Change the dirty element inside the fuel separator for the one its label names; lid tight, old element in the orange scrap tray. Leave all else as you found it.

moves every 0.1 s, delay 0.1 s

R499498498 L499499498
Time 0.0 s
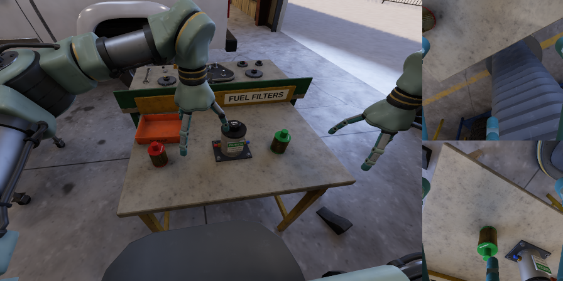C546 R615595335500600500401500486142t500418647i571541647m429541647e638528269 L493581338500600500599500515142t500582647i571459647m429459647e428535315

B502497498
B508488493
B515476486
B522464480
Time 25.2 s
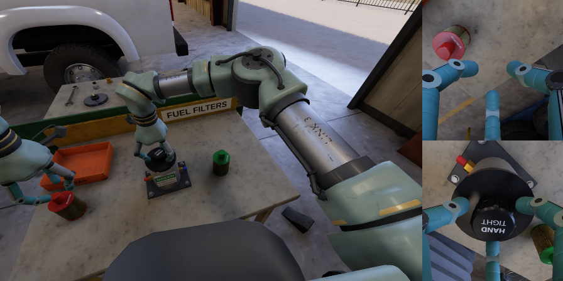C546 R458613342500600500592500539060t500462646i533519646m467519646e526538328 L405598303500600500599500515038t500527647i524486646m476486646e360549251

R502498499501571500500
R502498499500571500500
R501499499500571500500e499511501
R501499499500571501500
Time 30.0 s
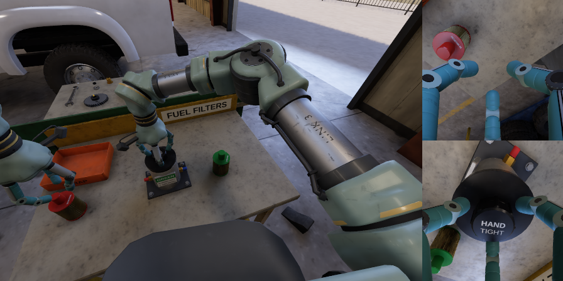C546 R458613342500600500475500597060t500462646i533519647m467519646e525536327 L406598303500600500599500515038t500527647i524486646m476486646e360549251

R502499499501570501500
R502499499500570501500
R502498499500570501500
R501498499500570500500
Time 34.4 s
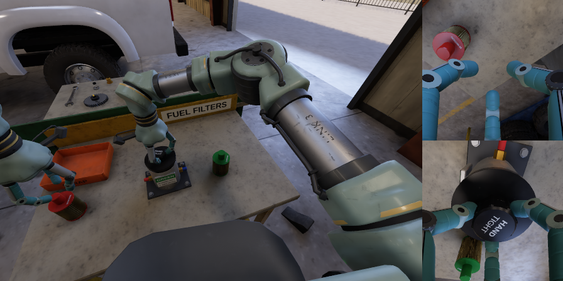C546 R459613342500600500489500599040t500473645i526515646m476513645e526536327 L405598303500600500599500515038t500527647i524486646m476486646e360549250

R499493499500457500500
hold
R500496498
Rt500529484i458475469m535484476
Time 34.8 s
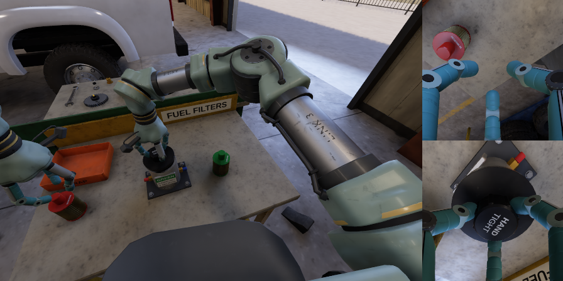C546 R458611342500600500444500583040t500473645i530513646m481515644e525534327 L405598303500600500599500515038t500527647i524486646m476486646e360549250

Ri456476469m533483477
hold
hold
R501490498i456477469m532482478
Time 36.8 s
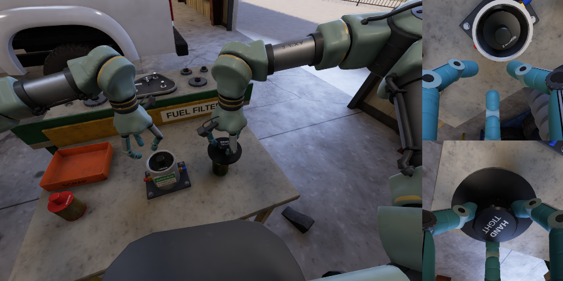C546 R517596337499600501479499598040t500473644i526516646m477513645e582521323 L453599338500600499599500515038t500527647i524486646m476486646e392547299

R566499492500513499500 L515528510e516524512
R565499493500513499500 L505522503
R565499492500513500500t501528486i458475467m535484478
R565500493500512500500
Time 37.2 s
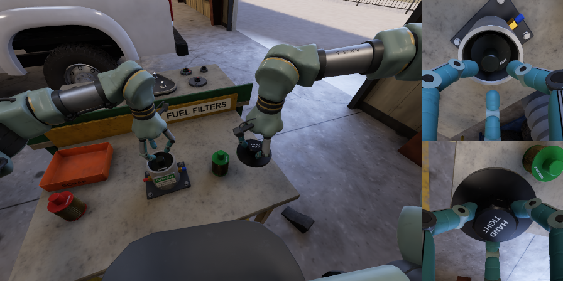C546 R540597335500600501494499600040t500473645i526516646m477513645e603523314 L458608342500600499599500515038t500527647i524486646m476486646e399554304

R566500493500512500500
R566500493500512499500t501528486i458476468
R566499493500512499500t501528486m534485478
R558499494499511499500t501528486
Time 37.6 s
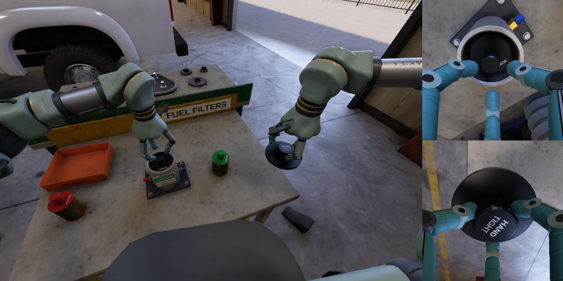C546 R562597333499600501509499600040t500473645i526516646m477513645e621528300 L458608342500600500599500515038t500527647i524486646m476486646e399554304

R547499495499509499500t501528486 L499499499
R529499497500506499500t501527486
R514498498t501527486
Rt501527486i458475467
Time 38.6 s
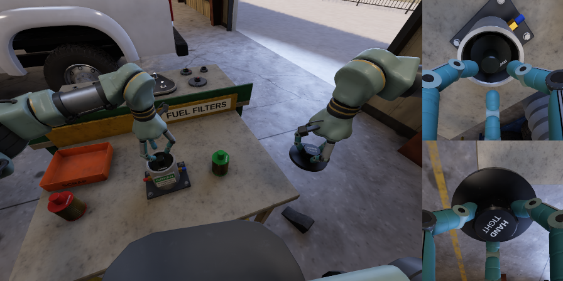C546 R578598331500600501519499598040t500473645i526516646m477513645e633534286 L458608342500600500599500515038t500527647i524486646m476486646e399554304

Rt501527487
Rt501527487i458475468
Rt501527487
R499498498t501527486
Rt501527486m534487479
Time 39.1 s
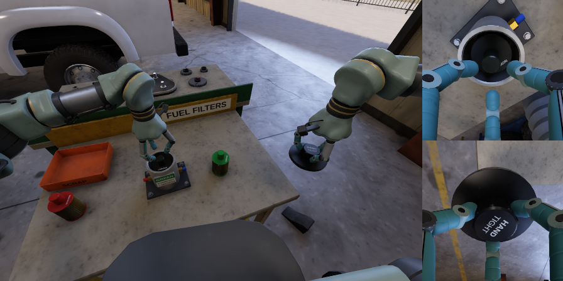C546 R578597331500600501519499598040t500473645i527516646m477513645e632533287 L458608342500600500599500515038t500527647i524486646m476486646e398554304

Rt502527487 L499501498
Rt502527486 L499508499
Rt502527487i458476469 L498516499
Rt502527487 L498522499
Rt502527487 L499524499
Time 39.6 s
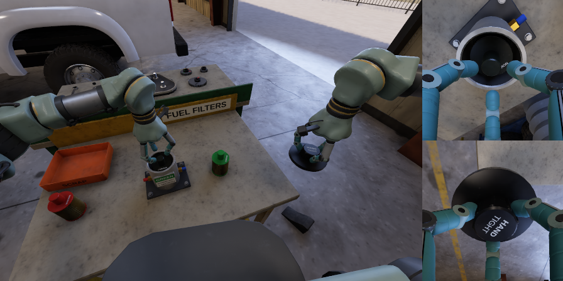C546 R578597331500600501519499598040t500473645i527516646m477514645e632533287 L458611342500600500599500515038t500527647i524486646m476486646e398556304

Rt502527487 L499523498
Rt502526487m533487480 L499519499
Rt502526487 L499512498
Rt502526487i458476468 L499505499t500494500i496502500m504502500
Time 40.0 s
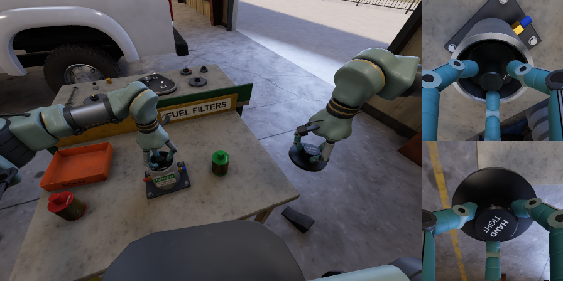C546 R578597331500600501519499598040t500473645i527516646m477514645e632533287 L457619342500600500599500515038t500527647i524486646m476486646e398561304

Rt502526487
Rt502526487 L499499499500499500500t500494500i496502500m504502500
Rt502526487 Lt500494500i496503500m504503500
Rt502526487m534488480 Lt500494500i496503500m504503500
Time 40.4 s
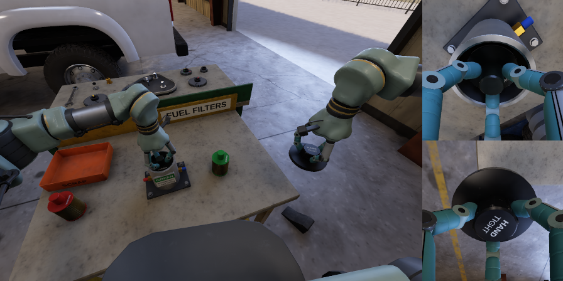C546 R578597331500600501519499598040t500473645i527516646m477514645e632533287 L457620342500600500599500515028t500521647i520488647m480488647e398562304

Rt502526487 Lt500497500i496503500m504503500
Rt502526487i459475468 Lt500496498i496502498m504502498
Rt502526487 Lt500482491i479512488m520512488
Rt502526487 Lt500471482i466520474m534519474
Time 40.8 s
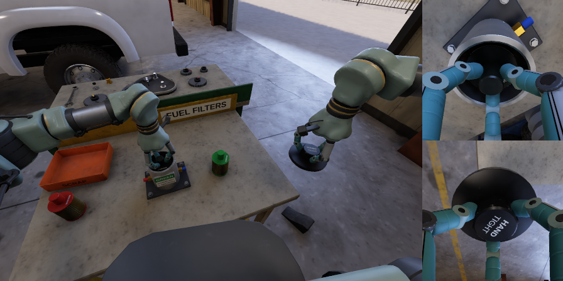C546 R578597331500600501519499598040t500473645i527516646m478514645e632533287 L457620342500600500599500516023t500518647i518489647m482490647e398562304

Rt502526487 L499498498t500466476i461523465m539522465
Rt502526487 L499488498m538522466
Rt502526487 L499475498
Rt502526487 L499458499t500468478
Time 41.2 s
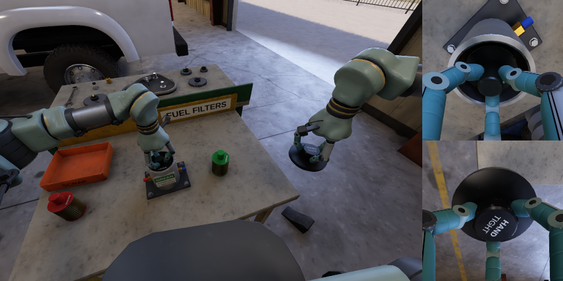C546 R578597331500600501519499598040t500473645i527515646m478514645e632533286 L457619342500600500599500515020t500516646i517490646m484490646e398562304

Rt502526487 L499447498
Rt502526487 L499440498
Rt502526487 L499437498e505462501
Rt502526487m534488480 L496438499
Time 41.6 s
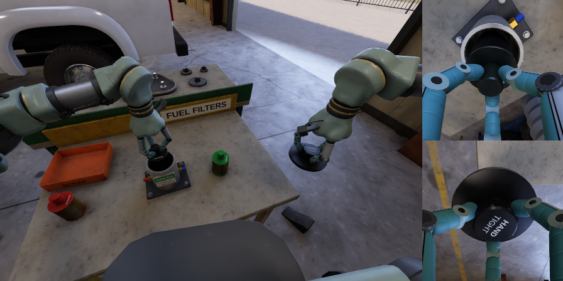C546 R578597331500600501519499598040t500473645i527515646m478514645e632533286 L457602342500600500599500516020t500516646i516490646m484490646e398551304

Rt502526487 L490440500
Rt502526487 L474456501
Rt502526487 L455476502
Rt502526487 L440497503
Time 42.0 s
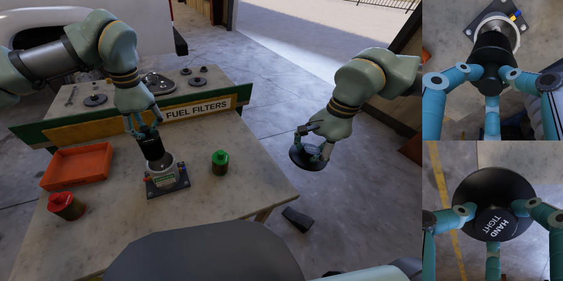C546 R578597331500600501519499598040t500473645i527515646m478514645e632533286 L453584342500600500599500515020t500516646i516490646m484490646e397538302

Rt502526488 L434507504
Rt502526488 L434511504
Rt502526488i458476468m534489480 L435512504
Rt502526487 L436512503
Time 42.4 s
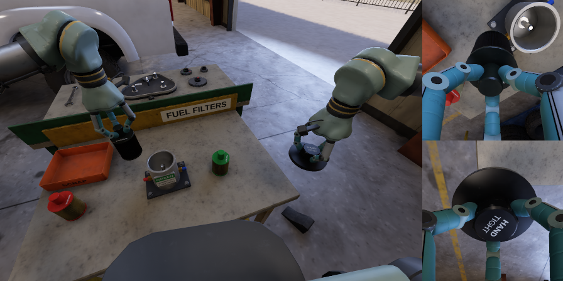C546 R578597331500600501519499598040t500473645i527515646m478514645e633533287 L432586344500600499599500516020t500516646i516490646m484490646e387538293

Rt502526487 L435512504e477512477
Rt502526487 L435512504e481511480
Rt502526487 L435512504
Rt502526487 L435512504
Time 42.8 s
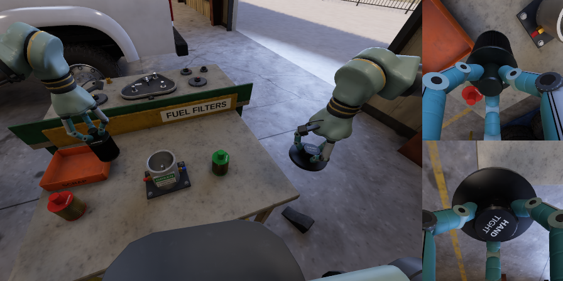C546 R578597331500600501519499598040t500473645i527516646m478514645e633533287 L409591346500600500599500515020t500516646i516490646m484490646e378541285

Rt502526487 L435512504
Rt502525488 L435512504
Rt502525488 L435512503
Rt502525488 L440517503
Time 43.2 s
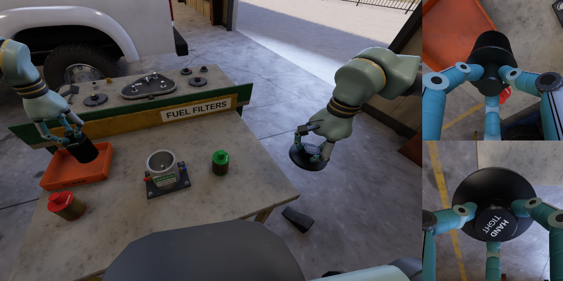C546 R578597331500600501519499598040t500473645i527516646m478514645e633533287 L387595348500600499599500516020t500516646i516490646m484490646e374542279

Rt502525488 L446525503
Rt502525488 L461531502
Rt502525488 L477532501
Rt502525488 L492524499
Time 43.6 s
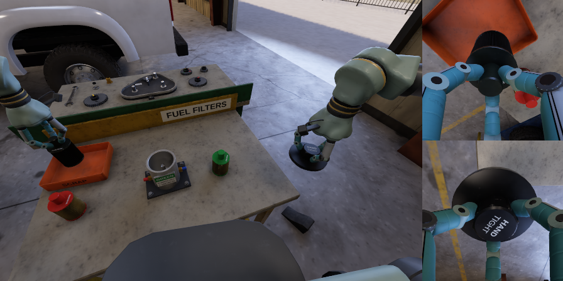C546 R578597331500600501519499598040t500473645i527516646m478514645e633533287 L370604350501600499599500515020t500516646i516490646m484490646e373546279

Rt502525488 L498513499
Rt502525488
Rt502525488
Rt502525488 L501497499501500500500
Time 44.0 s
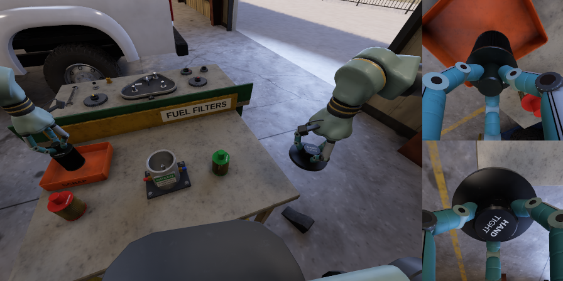C546 R578597331500600501519499598040t500473645i527516646m478514645e633533287 L369610350500600499599500516020t500516646i516490646m484490646e373550279

Rt502525488
Rt502525488 L501498498
Rt502525488
Rt502525488
Rt502525488m534490480 Lt500469479i462524465m538522466
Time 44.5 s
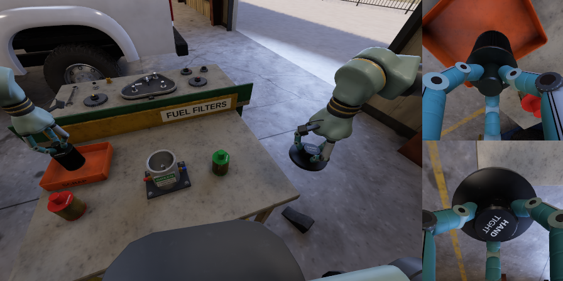C546 R578597331500600501519499598040t500473645i527516646m478514645e633533287 L369610350500600500599500516020t500516646i516490646m484490646e372550279

Rt502525488
Rt502525488
Rt502525488 L501498499
Rt502525488
Rt502525488
Rt502525488
Rt502525488
Rt502525488
Rt502525488 L501502499
Rt502525488 L501513499
Rt502525488 L501525499
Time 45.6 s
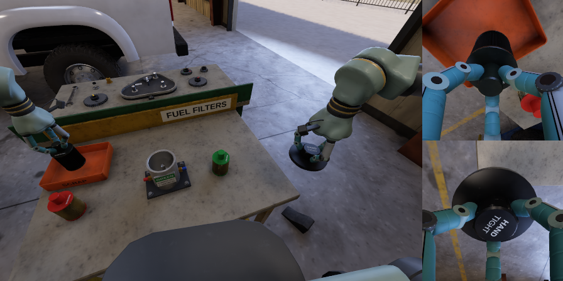C546 R578597331500600501519499598040t500473645i527516646m478514645e633533287 L369610350500600500599500516020t500516646i517490646m484490646e373550279

Rt502525488m535490480 L500533498
Rt502525488 L500533498
Rt502525488 L500527498
Rt502525488 L501519498t500479488i472518480m528516481
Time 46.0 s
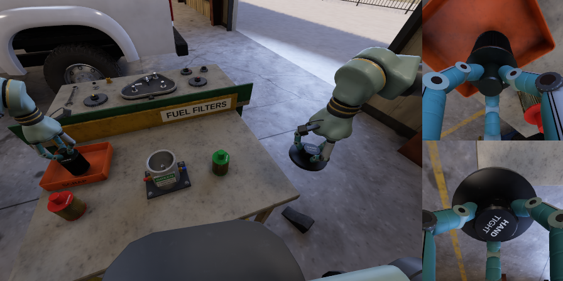C546 R578597331500600501519499598040t500473645i527515646m478514645e633533287 L369620350500600500599500516020t500516646i517490646m484490646e373555279

Rt502525488 L501509499500499500500t500495498i493505497m507504497
Rt502525488 Lt500501500i501500500m499500500
Rt502525488 L500499499t500502500i502499500m498499500
Rt502525488 Lt500502500i502498500m498498500
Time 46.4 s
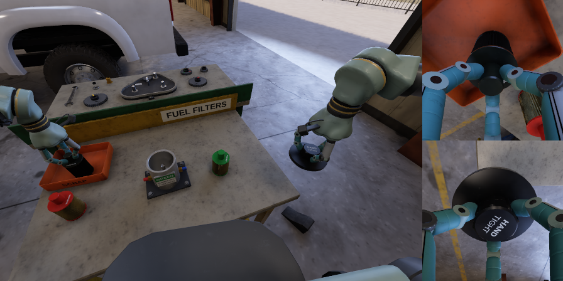C546 R578597331500600501519499598040t500474645i527515646m478514645e633533287 L369625350500600500599500516023t500518647i518490647m482490646e373558279

Rt502525488 Lt500505500i504497500m496497500
Rt502525488 Lt500510500i507496500m493496500
Rt502525488 Lt500510499i505497500m495497500
Rt502525488 Lt500505500i503499500
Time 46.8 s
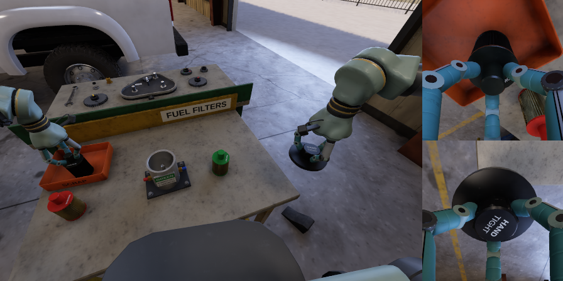C546 R578597331500600501519499598040t500474645i527515646m478514645e633533287 L369625350500600500599500516034t500524647i522487647m478487646e373558279

Rt502525488 Lm499500500
Rt502525488 L501488498
Rt502525488 L501474498
Rt502525488 L505457499
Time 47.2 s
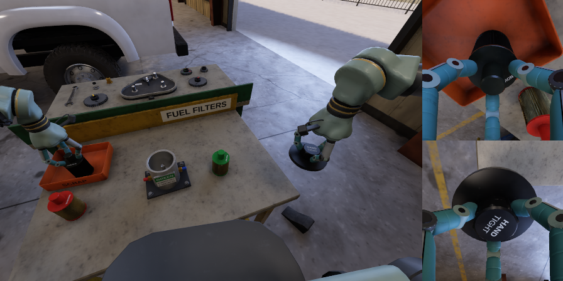C546 R578597331500600501519499598040t500474645i527515646m478514645e633533287 L369625350500600500599500516042t500530647i525486647m475486646e373558279

Rt502524488 L511447499
Rt502524488 L527451500
Rt502524488 L544463500
Rt502524488 L559479501
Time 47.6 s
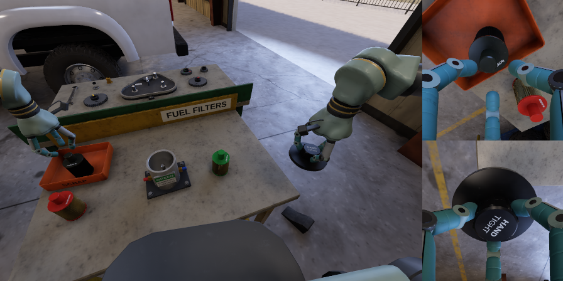C546 R578597331500600501519499598040t500473645i527515646m478514645e633533287 L372609350500600500599500517042t500529647i525486647m475486646e373549279

Rt502524488 L567490502
Rt502524488 L569496502
Rt502524488 L570499501e516505521
Rt502524488 L569500501e519507524
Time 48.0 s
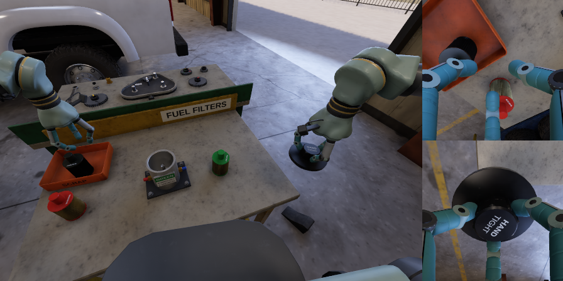C546 R578597332500600501519499598040t500473645i527515646m478514645e633533287 L393604351500600500599500516042t500529647i525486647m475486646e375547282

Rt502524488 L570500501
Rt502524488 L569500501
Rt502524488 L570499501
Rt502524488 L569499501
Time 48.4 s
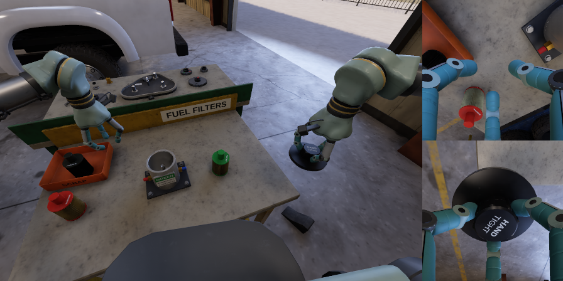C546 R578597331500600501519499598040t500473645i527515646m478514645e633533287 L417605351500600500599500516042t500529647i525486647m475486646e382549290

Rt502524488 L569499501
Rt502524488m535490479 L569500501
Rt502524488 L569499501
Rt502524488 L569500501e547507531
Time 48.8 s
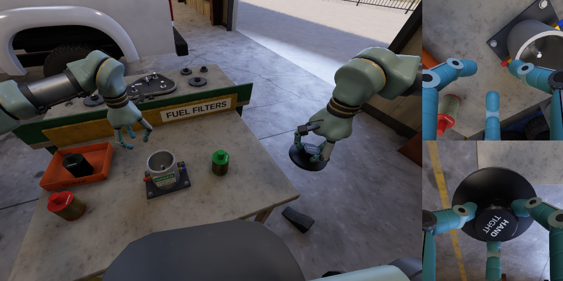C546 R578597331500600501519499598040t500473645i527515646m478514645e632533287 L440605352500600500599500517042t500529647i525486647m475486646e393549300

Rt502524489e498496502 L568499501
Rt502524489 L568500501
Rt502524488i457477467 L568499501
Rt502524488 L568500501
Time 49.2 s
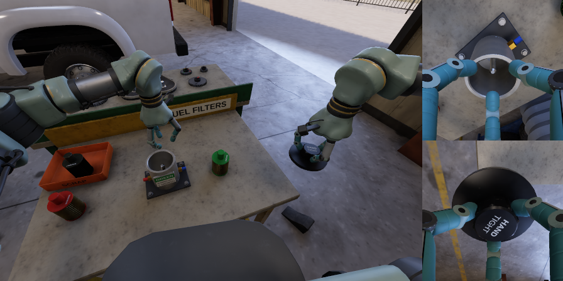C546 R578597331500600501519499598040t500474645i527515646m478515645e632533286 L464605353500600500599500516042t500529647i525486647m475486646e408551310

Rt502524488 L568499501
Rt502524489 L568499501
Rt502524489 L568499501e565505513
Rt502524489 L566503501
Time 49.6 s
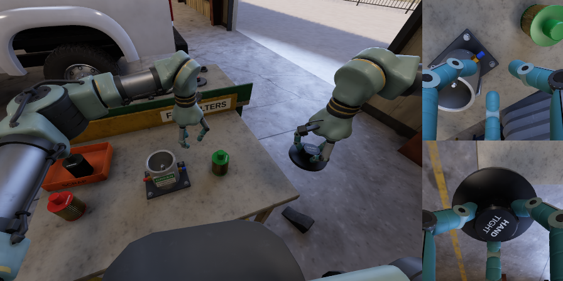C546 R578597331500600501519499598040t500474645i527516646m478515645e632533286 L488605354500600499599500516042t500529647i525486647m475486646e428550316

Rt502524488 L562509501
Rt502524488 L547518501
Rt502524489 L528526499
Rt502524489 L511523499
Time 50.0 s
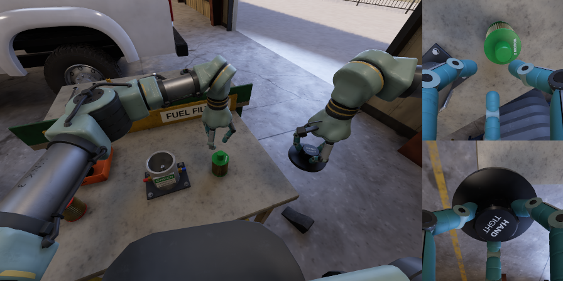C546 R577598331500600501519499598040t500474645i527516646m478515645e632533287 L509609354500600499599500516042t500529647i525486647m475486646e448554319

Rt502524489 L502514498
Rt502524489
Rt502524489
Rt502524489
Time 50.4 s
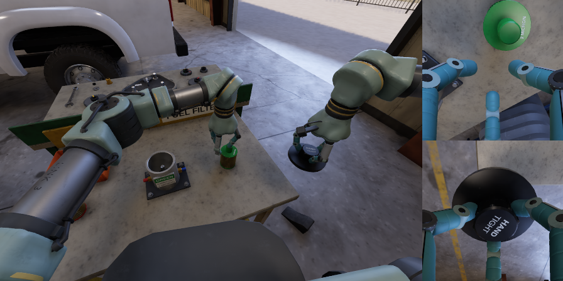C546 R577598331500600501519499598040t500474645i527516646m478515645e632533287 L512616354500600500599500516042t500529647i525486647m475486646e451558318

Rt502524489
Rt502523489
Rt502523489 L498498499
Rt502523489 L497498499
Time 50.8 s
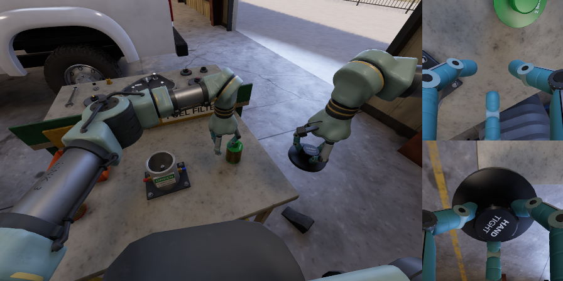C546 R577598331500600501519499598040t500474645i527516646m478515645e632533287 L512616354500600500599500516042t500529647i525486647m475486646e451558318

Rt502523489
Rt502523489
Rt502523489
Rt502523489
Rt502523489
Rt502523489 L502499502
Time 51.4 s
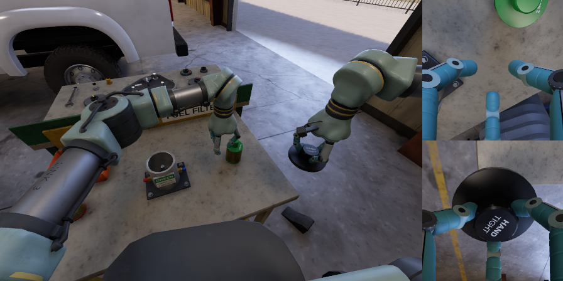C546 R577598331500600501519499598040t500474645i527516646m478515645e632533287 L512616355500600500599500516042t500529647i525486647m475486646e451558318

Rt502523489 L510499510
Rt502523489 L519499519
Rt502523489 L524498524
Rt502523489 L526498525
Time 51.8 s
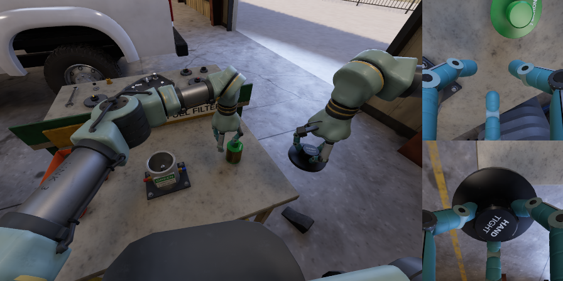C546 R578598331500600501519499598040t500474645i527516646m478515645e632533287 L516616359500600500599500516042t500529647i525486647m475486646e456557318

Rt502523489 L523498523
Rt502523489 L517499516
Rt502523489 L508499508
Rt502523489m536491479
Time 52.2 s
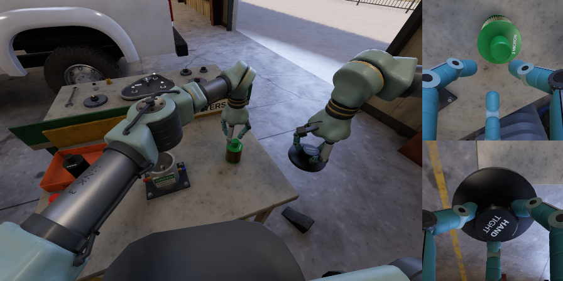C546 R577598331500600501519499598040t500474645i527516646m478515645e631533287 L524616367500600499599500516042t500529647i525486647m475486646e474556314

Rt502523489
Rt502523489
Rt502523489
Rt502523489
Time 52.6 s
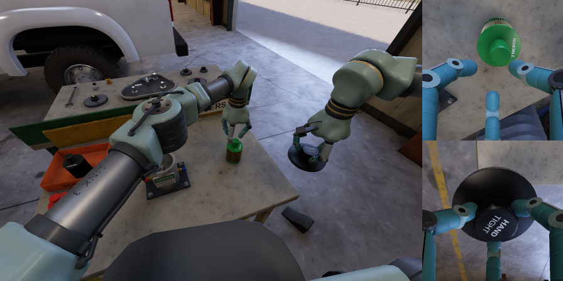C546 R577598331500600501519499598040t500474645i527516646m478515645e632533287 L524616367500600500599500516042t500529647i525486647m475486646e478556313

Rt502523489
Rt502523489
Rt502523489 L498498496
Rt502523489 L497498495
Rt502523489
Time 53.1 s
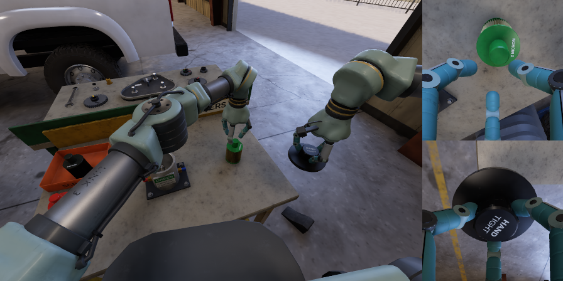C546 R577598331500600501519499598040t500474645i527516646m478515645e631533287 L524616367500600500599500516042t500529647i525486647m475486646e477556313

Rt502523489
Rt502523489
Rt502523489
Rt502523489
Rt502523489 L498499496
Rt502523489 L496499495 B502498500
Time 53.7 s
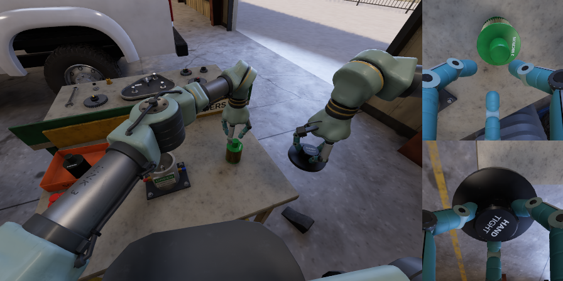C546 R577598331500600501519499598040t500474645i527516646m478515645e632533287 L524616367500600500599500516042t500529647i525486647m475486646e476556314

Rt502523489 L493499493 B503495500
Rt502523489 L491499491 B505492500
Rt502523490 L490499490 B507490500
Rt502523490 L489499487 B508488500
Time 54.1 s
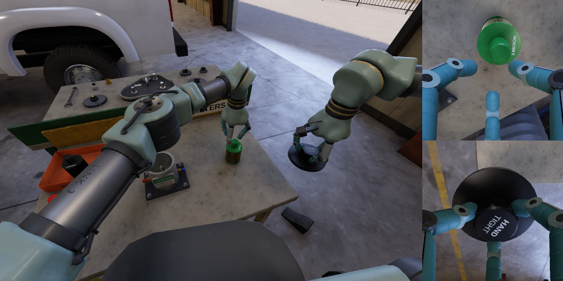C546 R578598332500600501519499598040t500474645i527516646m478515645e632533287 L523616366500600500599500516042t500529647i525486647m475486646e473556315

Rt502523490 L486499487 B509487500
Rt502523489i456477467 L485499486 B508487501
Rt502523489 L485498485 B509488501
Rt502523489m536490479 L486498486 B508489500
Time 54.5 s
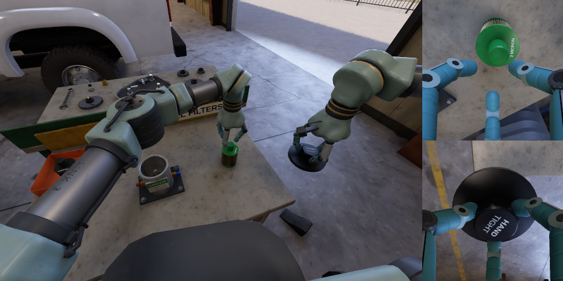C546 R577598331500600500519499598040t500474645i527516646m478515645e631533287 L518616362500600500599500516042t500529647i525486647m475486646e463556317

Rt502523489 L488498487 B507490500
Rt502523489 L490498491 B505492500
Rt502523489 L493498493 B504494500
Rt502523489 L496498495
